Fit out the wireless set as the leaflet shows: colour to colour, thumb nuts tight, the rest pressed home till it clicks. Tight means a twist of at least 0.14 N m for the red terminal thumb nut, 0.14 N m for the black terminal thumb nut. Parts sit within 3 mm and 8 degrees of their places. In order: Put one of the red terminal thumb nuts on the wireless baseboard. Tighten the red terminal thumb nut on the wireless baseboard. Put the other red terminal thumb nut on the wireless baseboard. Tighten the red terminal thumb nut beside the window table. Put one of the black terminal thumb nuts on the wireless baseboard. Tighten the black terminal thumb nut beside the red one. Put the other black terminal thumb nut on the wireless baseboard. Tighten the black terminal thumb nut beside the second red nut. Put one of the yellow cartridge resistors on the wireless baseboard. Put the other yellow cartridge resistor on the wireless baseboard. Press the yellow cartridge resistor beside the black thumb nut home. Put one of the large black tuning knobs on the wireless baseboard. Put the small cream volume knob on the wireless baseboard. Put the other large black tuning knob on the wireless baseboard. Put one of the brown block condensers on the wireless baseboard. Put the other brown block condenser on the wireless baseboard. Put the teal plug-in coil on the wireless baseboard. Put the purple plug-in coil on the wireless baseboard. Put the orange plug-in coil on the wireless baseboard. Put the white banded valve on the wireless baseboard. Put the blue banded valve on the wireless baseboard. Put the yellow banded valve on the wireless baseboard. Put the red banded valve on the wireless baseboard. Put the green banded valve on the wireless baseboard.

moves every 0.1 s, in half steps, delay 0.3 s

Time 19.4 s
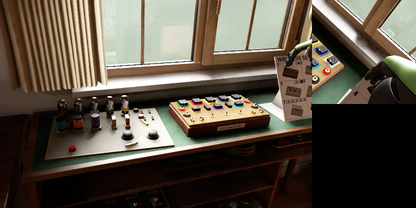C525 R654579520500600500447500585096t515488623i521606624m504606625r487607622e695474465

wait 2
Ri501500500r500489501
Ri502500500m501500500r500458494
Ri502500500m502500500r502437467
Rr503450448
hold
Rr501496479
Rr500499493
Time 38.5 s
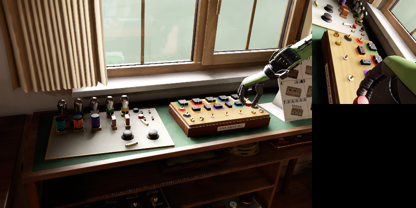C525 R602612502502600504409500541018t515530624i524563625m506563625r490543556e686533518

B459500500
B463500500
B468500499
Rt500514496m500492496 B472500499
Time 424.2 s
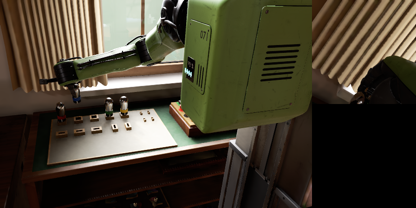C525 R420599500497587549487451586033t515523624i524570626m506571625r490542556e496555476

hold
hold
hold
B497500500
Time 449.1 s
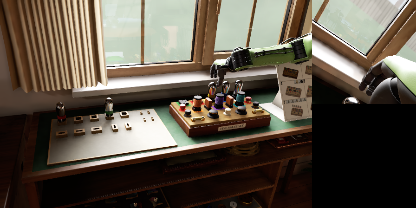C525 R571600534494592538484462591046t515516625i524577625m506577625r490540562e648562520

Rr500500501
R501500502
B503500501
R500500500 B509500501
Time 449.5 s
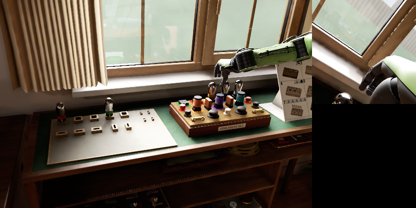C525 R575600534495591540484459590046t515516625i524577625m506577625r490540565e649560521

B516500500
R496502498 B522500500
B528500500
B534500500
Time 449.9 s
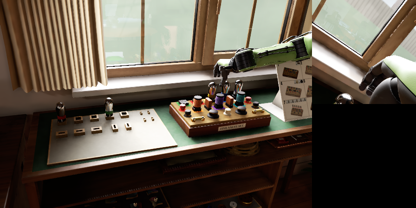C525 R573600534494591540484459590046t515516625i524577625m506577625r490540566e648560521

B540500500
B545500500
B550500500
B554500500
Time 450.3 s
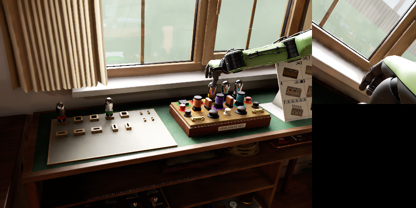C525 R562600530495591540484459590046t515516625i524577625m506577625r490540566e636560517

B559500500
B562500500
B566500500
B568500500
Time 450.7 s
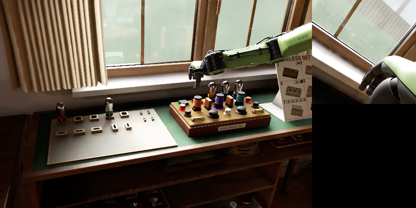C525 R541600523495591540484459590046t515516625i524577625m506577625r490540566e616560510

B570500501
B571500501
B572500500
B573500500
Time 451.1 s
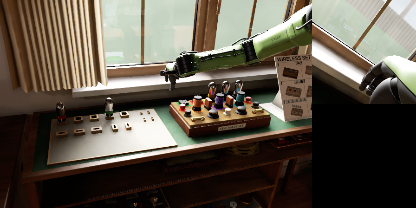C525 R514600514495591540484459590046t515516625i524577625m506577625r490540566e589560501

B573500501
B572500501
B570500500
B569500500
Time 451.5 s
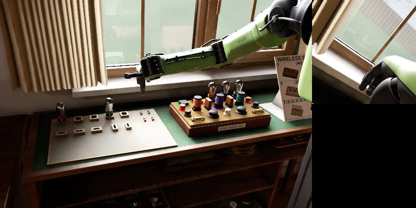C525 R484600504495591540484459590046t515516625i524577625m506577625r490540566e559560491

B566500500
B563500500
B559500500
B555500501
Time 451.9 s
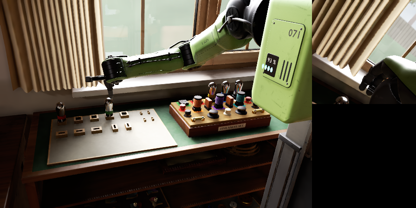C525 R454600494495591540484459590046t515516625i524577625m506577625r490540566e529560481

B551500501
B546500500
B541500500
B535500500
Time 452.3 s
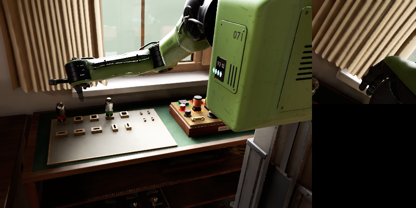C525 R429600485495591540484459590046t515516625i524577625m506577625r490540566e504560473

B529500500
B523500500
B517500500
B511500500
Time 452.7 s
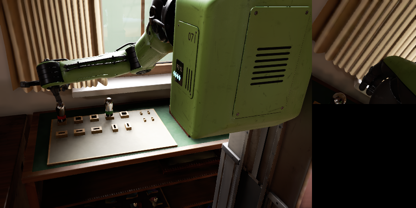C525 R412600479495591540484459590046t515516625i524577625m506577625r490540566e487560467

hold
hold
hold
R502500511503500501500t500499500i500502500m500501500
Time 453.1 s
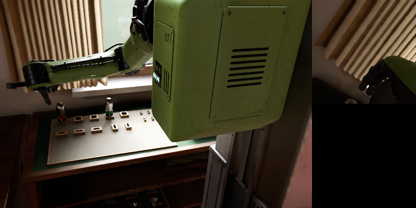C525 R404600477495591540484459590046t515516625i524577625m506577625r490540566e479560465

R501504523504502499500
R502510539507502500500i500501500
R505520552507502500500
R508532552
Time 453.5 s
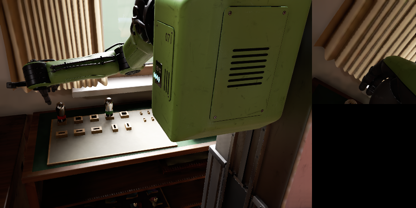C525 R405600478494591541484459590046t515516625i524577625m506577625r490540566e479560465

R505540544499500503500
R501536528497498502500
R500526514
R502514506498498501500
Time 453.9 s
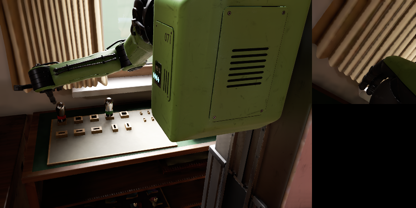C525 R406604488496589545485455588048t515515625i524578625m506578625r490540566e481558467

hold
hold
hold
hold
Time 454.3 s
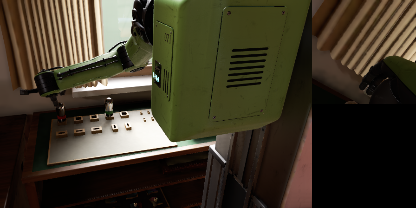C525 R406610492494590543484456589048t515515625i524578625m506578625r490540566e483558467

hold
R499498498
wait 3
R499512503497500499500
R498526508496500501500
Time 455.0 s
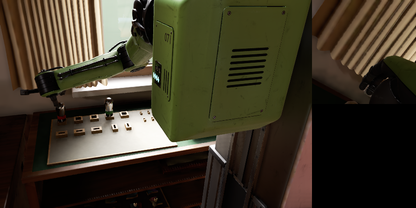C525 R406610492494590543484456589048t515515625i524578625m506578625r490540566e483558467

R499534513494498502500
R498536516493498500500t500505500i500496500m500496500
R497530514t500511500i500489500m500489500
R498520508496498501500t500505499i500498500m500498499
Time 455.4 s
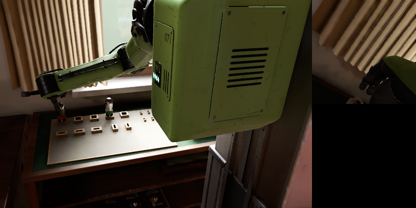C525 R405614493494591541484459590048t515515625i524578625m506578625r490540566e483560466

R499510503t500502500i500499500m500498500
R501504502498500501500t500502500i500499500m500497500
Rt501508499i499494499m500493499r500501498
R500500500500500500500t501514497i499492499m500491498r500500497
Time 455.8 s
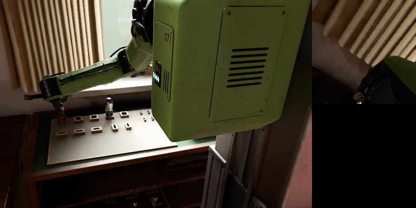C525 R405620496493592537483462591036t515521624i524573625m506573625r490540566e483562465

R500500500t501515497r500500497
Rt501515497r500500497
Ri499493499m500492498r500500497
Rr500500497
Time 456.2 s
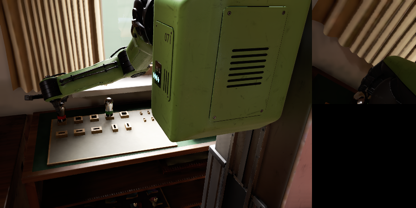C525 R405620496493593537483462591034t515522624i524571625m506571625r490540564e483562465

R500498500r500500497
R500488500503500501500
R500476500504502499500r500501497
R499466498506502498500
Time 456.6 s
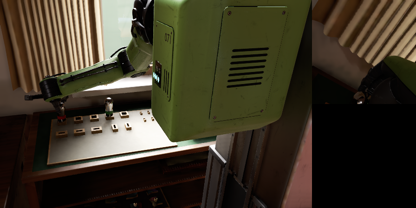C525 R405620496493593537483462591033t515522624i524571625m506571626r490540560e483562465

R498458497508502497500
R497440492512506497500r500501499
R494420487514508496500
R490408480512506497500
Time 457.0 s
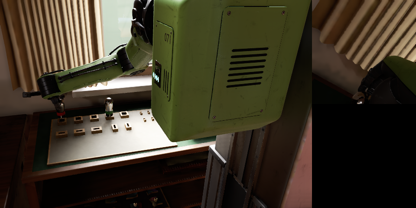C525 R405615496494591541484459590033t515522625i523571625m506571626r490541557e483560466

R488408474509506496500
R489424469505504497500
R492446469
R495472482
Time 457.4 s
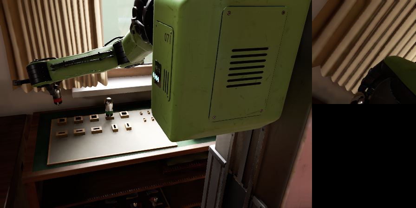C525 R403597493498587549487451586033t515522625i523570625m506571626r490542556e479555467

R498490494
hold
hold
hold
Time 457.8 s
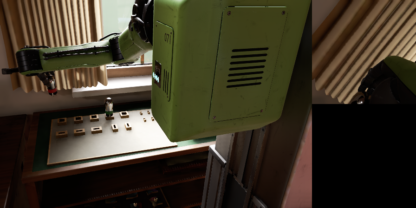C525 R401587488500587550487450586033t515522625i523570625m506571626r490542556e475553467

B497500500
B491500500
B483500500
B475500500
B468500500
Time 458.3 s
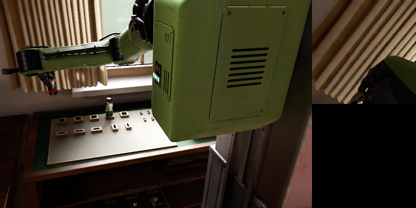C525 R402587488500587550487450586033t515522625i523570625m506571626r490542556e475553467

B462500500
B457500500
B451500500
B446500500
